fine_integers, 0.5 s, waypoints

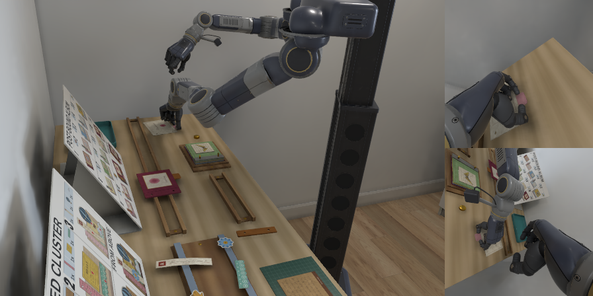R 539 -222 203, 34 -1 -94, 25 97 8, 20, tips 16 23 106, 17 72 107, 6 44 74, -10 40 66, -21 39 59. L 528 -166 -1, 0 0 -100, -59 81 0, 15, tips 18 -24 109, 18 -63 109, 6 -44 65, -9 -40 58, -21 -40 53. Base. Camera 134 1258 639, 12 -89 -44, -99 -16 4
53947,-22239,20294,3711,27743,455,1988,1630,2282,10636,1666,7185,10740,632,4355,7426,-989,3981,6610,-2124,3920,5912,52757,-16561,-124,9666,-29878,73,1478,1755,-2359,10850,1843,-6316,10910,619,-4358,6467,-932,-3976,5784,-2117,-4036,5273,0,0,0

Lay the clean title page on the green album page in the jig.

53928,-22230,20319,3707,27740,438,1937,1624,2278,10635,1631,7185,10730,633,4354,7382,-993,3983,6567,-2119,3864,5954,52729,-16614,2779,9681,-29879,119,58,1687,-3181,10339,2057,-4889,10079,619,-4460,6312,-1031,-4072,5718,-2117,-4120,5097,-4,-9,-3
